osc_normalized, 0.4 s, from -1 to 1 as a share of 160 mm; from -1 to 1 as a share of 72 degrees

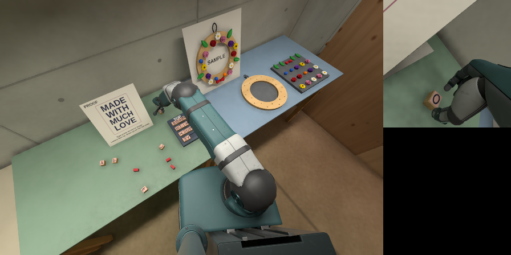R 667 326 45, 5 -9 -100, 82 57 -1, 25, tips 15 19 124, 15 75 126, 6 43 74. Base. Camera 6 168 945, 48 -4 -87, -8 -100 0

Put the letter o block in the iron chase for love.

[0.001, 0.000, -0.022, -0.003, 0.001, -0.001, 0.48, 0.000, 0.000, 0.000, 0.000, 0.000, 0.000, 0.000, 0.000, 0.000, 0.000, 0.000, 0.000]
